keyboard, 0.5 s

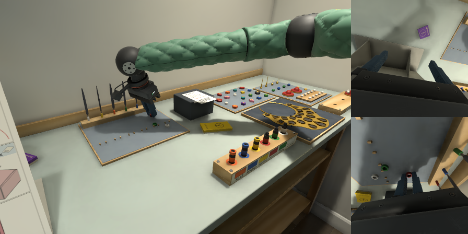R -91 317 677, 22 94 26, -75 -1 66, 14. L -428 113 335, 0 100 0, 81 0 58, 110. Base. Camera 349, 0 45 90, 100 1 0

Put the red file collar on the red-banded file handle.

R> d74 r29 s55 k1 e17 j2 x5 L> d1
